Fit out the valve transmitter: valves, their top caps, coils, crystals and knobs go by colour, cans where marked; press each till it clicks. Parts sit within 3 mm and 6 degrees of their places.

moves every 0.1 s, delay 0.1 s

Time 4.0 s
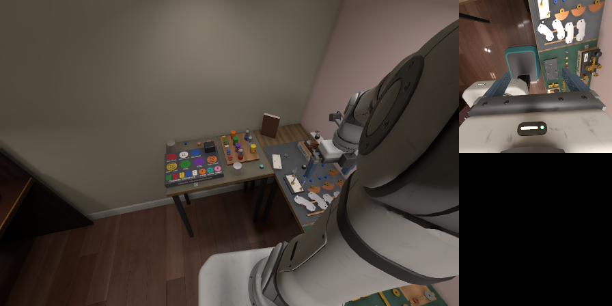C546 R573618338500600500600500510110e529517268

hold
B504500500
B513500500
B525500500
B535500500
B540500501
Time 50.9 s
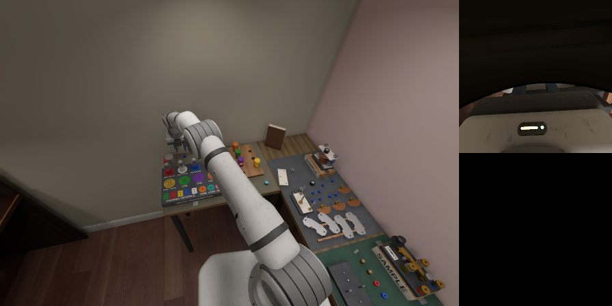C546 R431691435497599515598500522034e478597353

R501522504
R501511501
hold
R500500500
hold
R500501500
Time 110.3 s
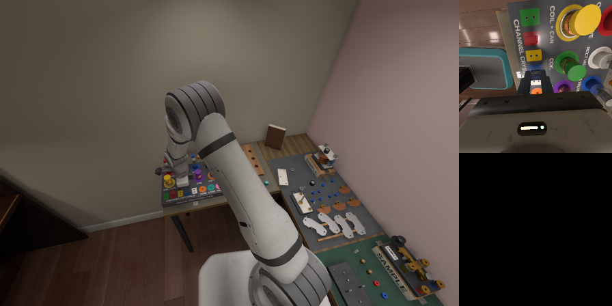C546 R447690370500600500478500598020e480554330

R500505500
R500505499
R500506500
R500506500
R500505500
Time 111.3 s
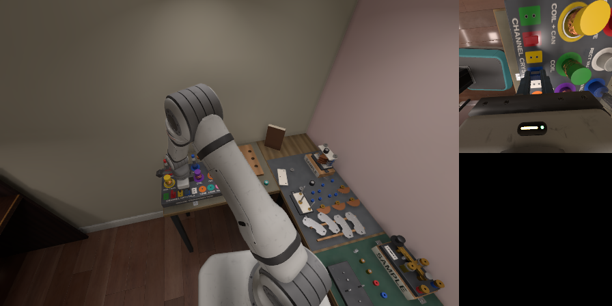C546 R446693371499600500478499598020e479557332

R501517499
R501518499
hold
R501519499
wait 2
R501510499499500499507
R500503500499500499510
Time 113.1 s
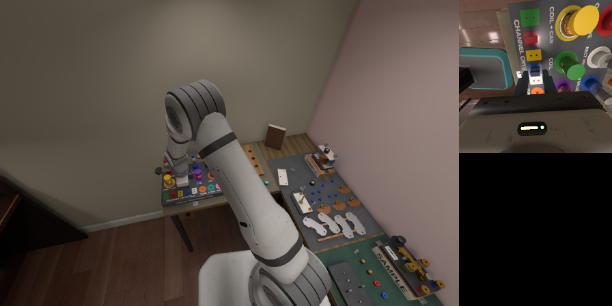C546 R447686371500600501481499598029e482552328

R510482510500514500500
R516483516500517500503
R520487520500518500500
R521492522500519500500
R522496522500519500500
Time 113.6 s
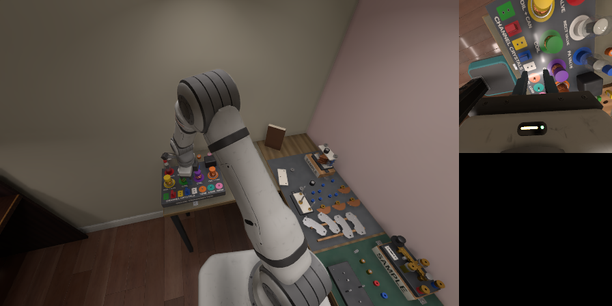C546 R456679379499600501511500599032e489548329

R522498523500518500500
R522499523500518500500
R522500523500519499503
R522500523500519499500
R523500522500518500500
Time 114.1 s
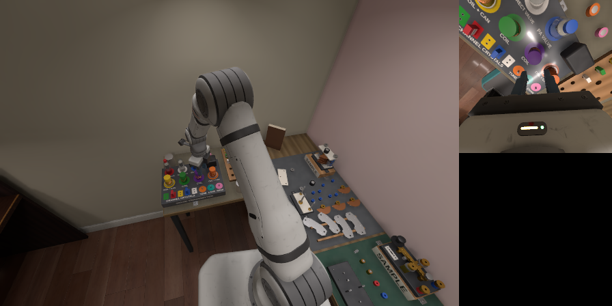C546 R467678391500600500545500590035e496550336

R523500522500518500500
R523499523500518500503
R522499523500518500500
R522500522500519500500
R522500523500519500500
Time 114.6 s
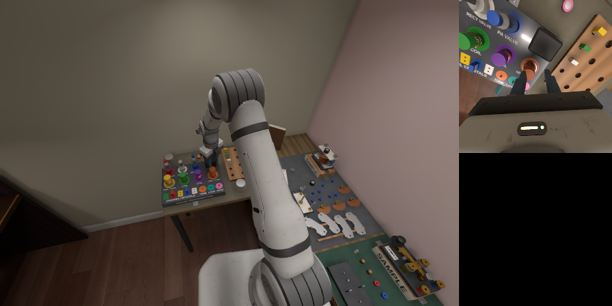C546 R480678403500600500572500569038e503553342

R522500523500518500500
R522501522500518500500
R522504522501518500500
R522508522501518499500
R520512520500518499500
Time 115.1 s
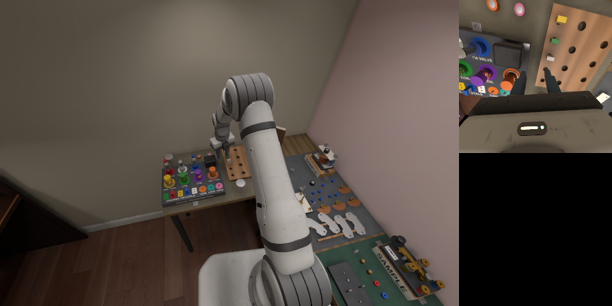C546 R492680415500600500591500541038e509558348

R515517516500517500500
R511520511500514500500
R506520506500508500500
R502517503501503500500
R501510500
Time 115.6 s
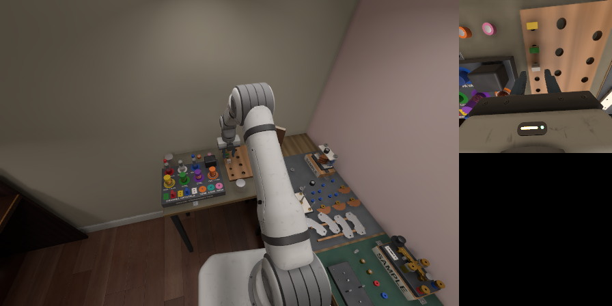C546 R497689420500600500598500521038e512567354

hold
hold
hold
R499509500
R500517500500499500491
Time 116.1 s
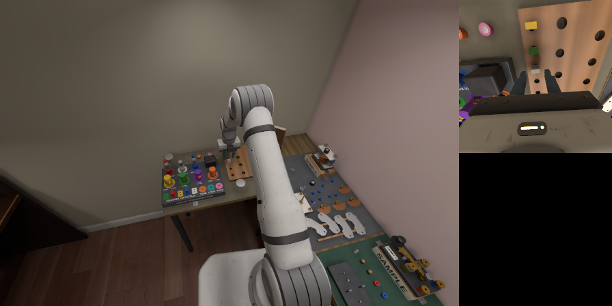C546 R497691421500600501598500522038e511568355

R500519500
R500515500
hold
R500503500
hold
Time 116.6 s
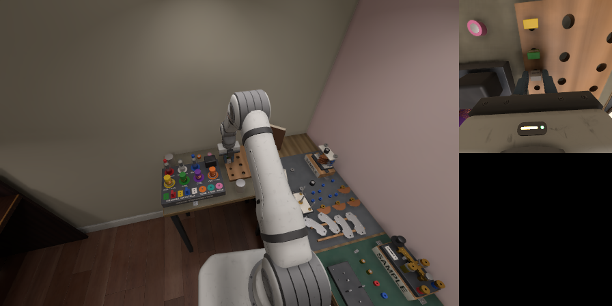C546 R497698420500600500597500522029e511572357

R500500500500500500472
R500499500
hold
hold
hold
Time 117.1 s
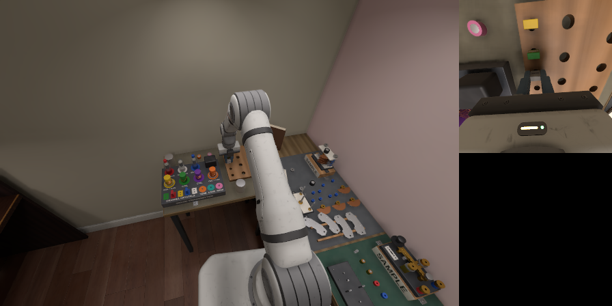C546 R497698420500600500597500522020e511572357

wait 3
R500490500
R500480499500498500500
R499473498500492500500
R497473496500487500500
R493473493500484500500
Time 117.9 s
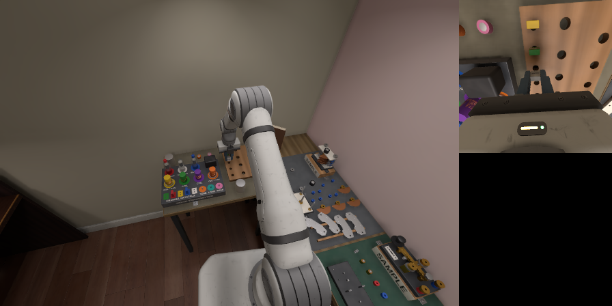C546 R497691420500600501596500527020e511567355

R490473489500482500500
R487476484499481500500
R485480481499481500500
R482484479500482500500
R481487477500482500500
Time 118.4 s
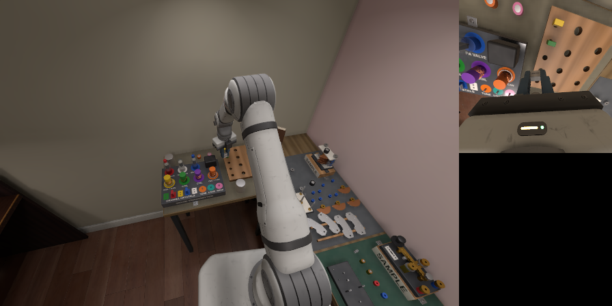C546 R491678414500600500582500557020e509557347

R480491476500481500500
R480493476500481500500
R480495477500482500500
R481496478499483500500
R483499480499485500500
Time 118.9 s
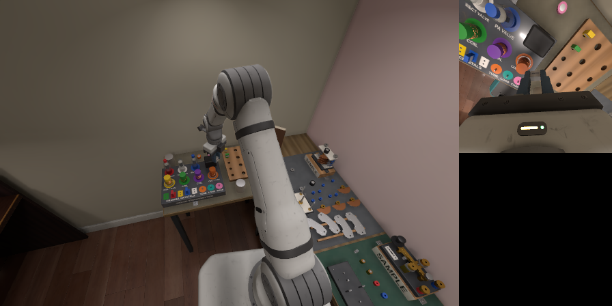C546 R479673400500600501555499583020e503549337

R484499482500487500500
R484500481500486500500
R482501478500484500500
R480502476500482500500
R479503476500482500500
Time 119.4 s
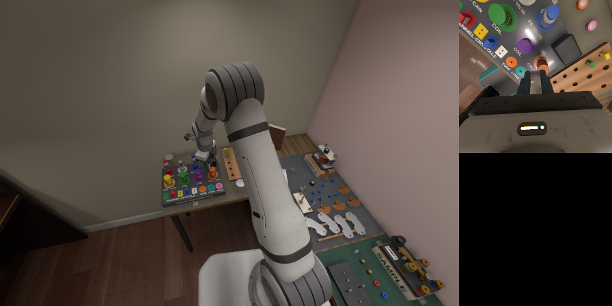C546 R470673389500600500530500595020e498546332

R479505476500482500500
R480508476499481500500
R481512477499481501500
R483516480500482501500
R486519484500483500500
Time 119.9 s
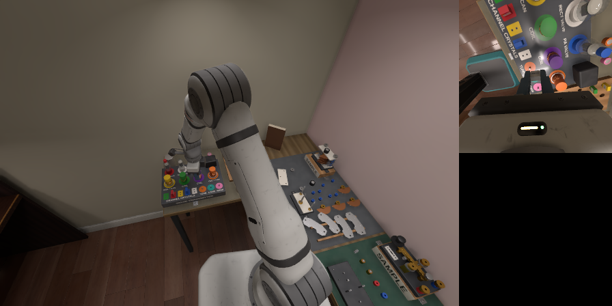C546 R459678377500600500495500600020e490547328

R489521487500485500500
R493521492500491500500
R497518496
R499510499
R500503500
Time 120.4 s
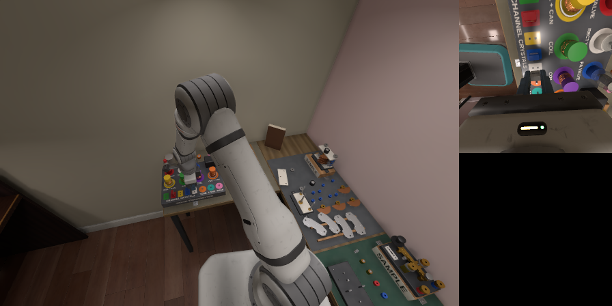C546 R455688372500600500478500598020e485551330

hold
hold
hold
R500502500
R500504500
R500505500
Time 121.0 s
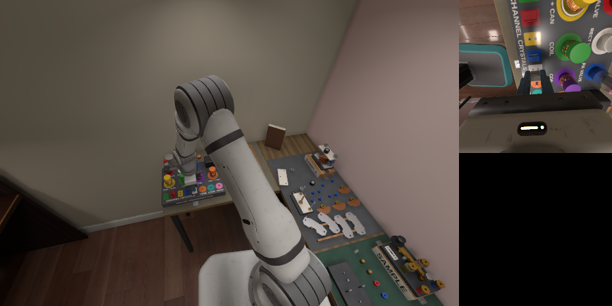C546 R455689372500600500478500598020e485552331

R500505500
R500505500
R500505500
R500505500
R500505500
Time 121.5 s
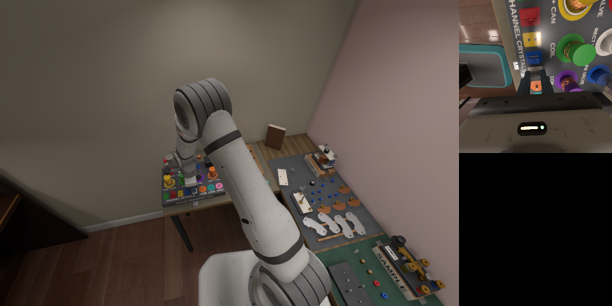C546 R455692372500600500478500598020e484554332

R500505500
R500506500
R501508499
R501510499
R501512499
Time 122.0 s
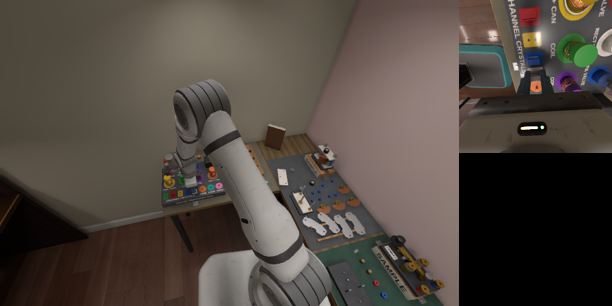C546 R454693373500600501478499598020e483555333

R501515499
R501517499
R501518499
hold
hold
R501510499500499500507
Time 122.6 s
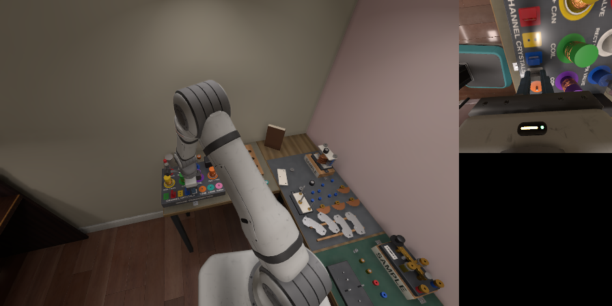C546 R454693373500600501478499598020e483555334

R501503500500499500510
R501501500499500500509
R500499500500500500500
hold
hold
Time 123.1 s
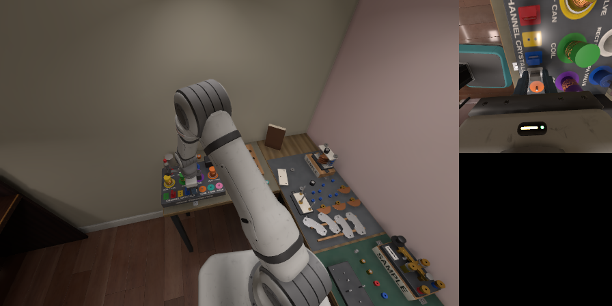C546 R455693372500600500478500598029e484555333

hold
R500490500
R500480501500501500500
R502476502500505500500
R504478505500510500500
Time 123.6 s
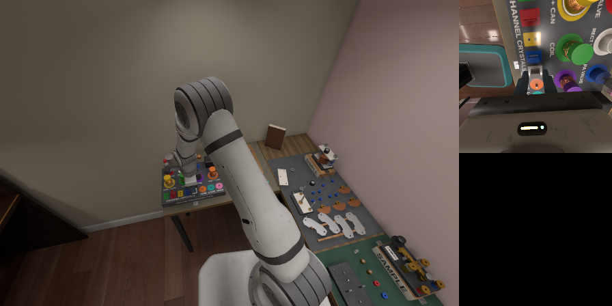C546 R455688372500600500479500598029e486551330

R507480511500514500500
R511481517500517500503
R515485523500519500500
R517490525500519500500
R517494526500518500500
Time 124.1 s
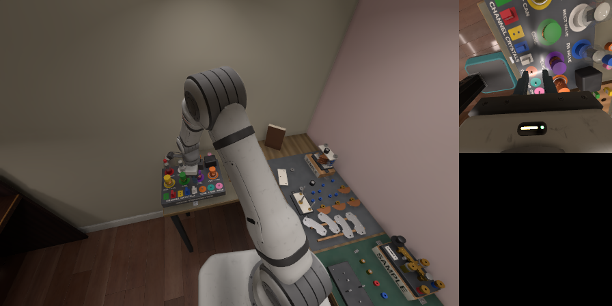C546 R461678381500600500508500600032e493547331

R517496526500518500500
R517497526500518500500
R518498527500519500503
R518499526500519499500
R517501526500518499500
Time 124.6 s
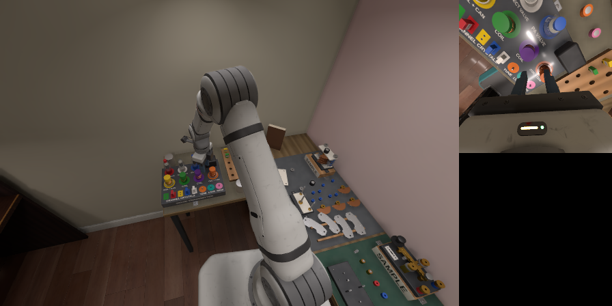C546 R470676395499600500542500591035e499550337

R517501526500518500500
R518501527500518500503
R518502527500518500500
R517502527501518500500
R517503526501519500500
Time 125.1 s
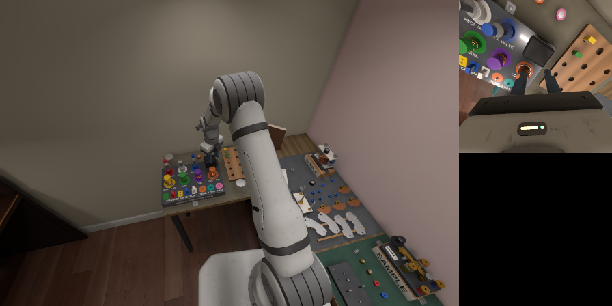C546 R480677409500600500570500572038e504556345

R517503526500519500500
R517506526500518500500
R517508526501518500500
R517510524500518500500
R516512523500518500500
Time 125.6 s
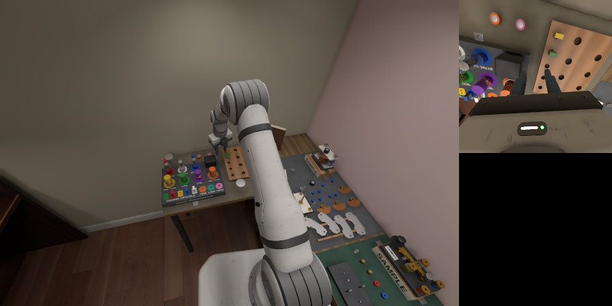C546 R489680423500600500590500544038e509565353

R513515520500516500500
R510517515501514500500
R506518510501508500500
R503516505
R501510502
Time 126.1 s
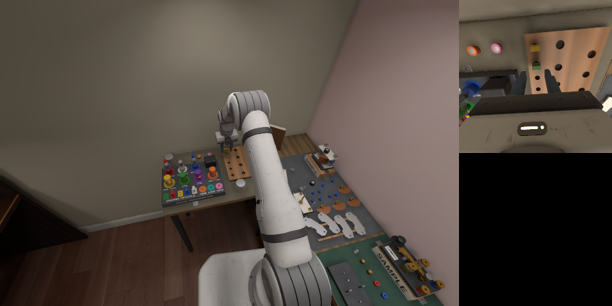C546 R495688431500600500597500522038e511573358

hold
hold
R500508499
R500517499500500500491
R500519499
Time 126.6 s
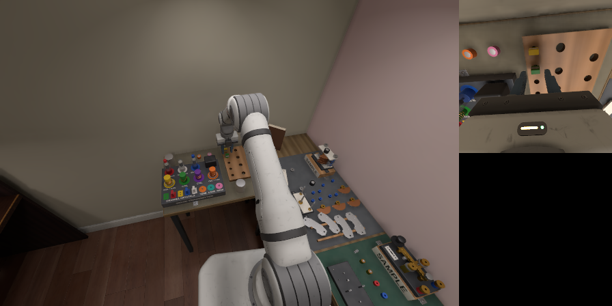C546 R495691431500600500597500522038e511576359

R500514500
R500508500
hold
hold
R500499500500500500472
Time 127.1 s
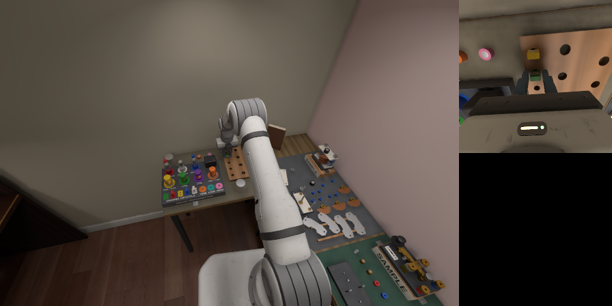C546 R495698431500600500597500522029e510580361

hold
hold
hold
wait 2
R500488499500499500500
R499475498500497500500
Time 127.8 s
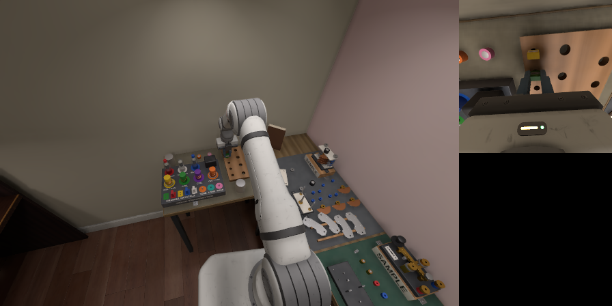C546 R495698431500600500597500522020e510579360

R495464495500491500500
R490461491500484500500
R482464484500481500500
R476469477500481500500
R471477472500481499500
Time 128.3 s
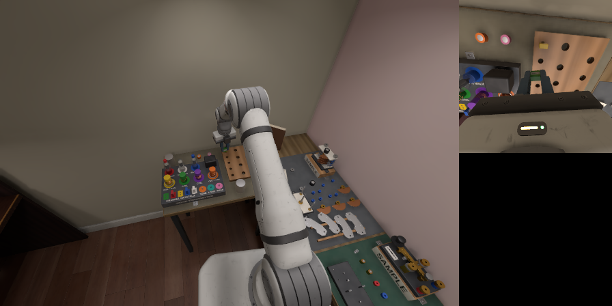C546 R489680426499600501589500545020e508564352

R468484469499481499500
R466491468499480500500
R465495468499480500500
R465497467500481500500
R465499467500481500500
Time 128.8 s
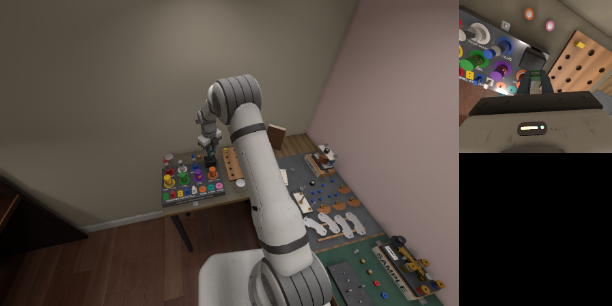C546 R471673410500600500567500574020e498555342

R466499467500481501500
R466499468499481501500
R466498468499481500500
R465499467500480500500
R465500467500480500500
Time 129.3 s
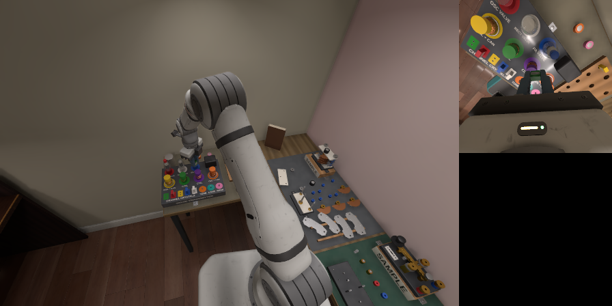C546 R453673392500600500537500593020e489551333

R465500468500481500500
R466502468500481500500
R466505467500481500500
R467509468499481500500
R468515471499481501500
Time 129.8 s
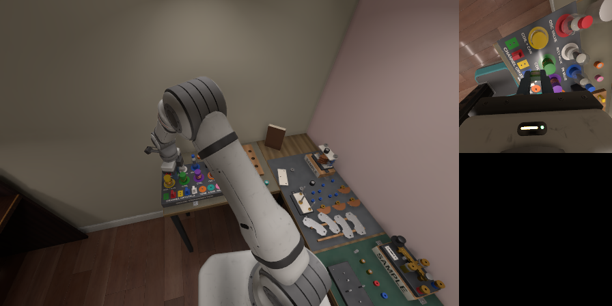C546 R436674377500600501505499600020e480551326

R473523476500483501500
R480528480500486500500
R488526488500492500500
R495520495
R499511499
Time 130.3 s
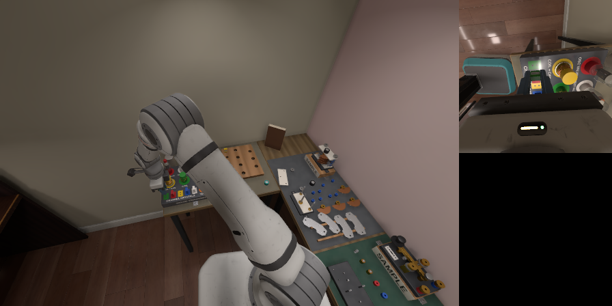C546 R423687365500600500478500598020e469559323

hold
hold
hold
R500501500
R499503500
R499505500
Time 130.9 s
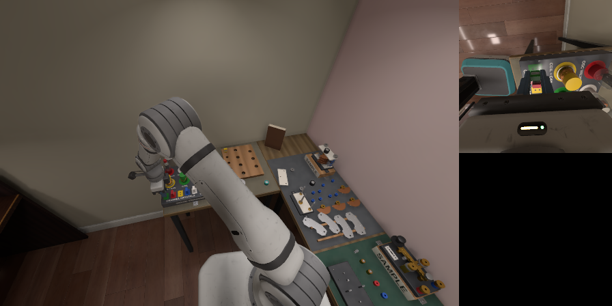C546 R422689365500600500478500598020e468560324

R500505500
R500504500
R500504500
R500505500
R500506500
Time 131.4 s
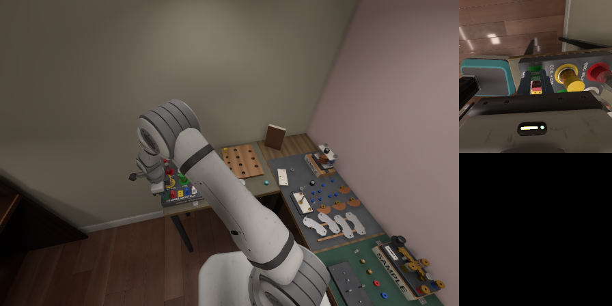C546 R422691365500600500478500598020e467562325

R500505500
R501505500
R501507500
R501509499
R501511499
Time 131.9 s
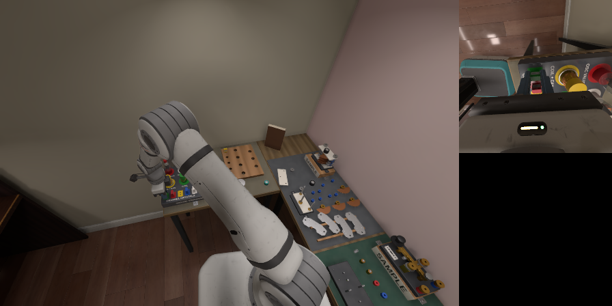C546 R422693365500600500478500598020e467563325

R501513499
R502516499
R502517499
R502518499
hold
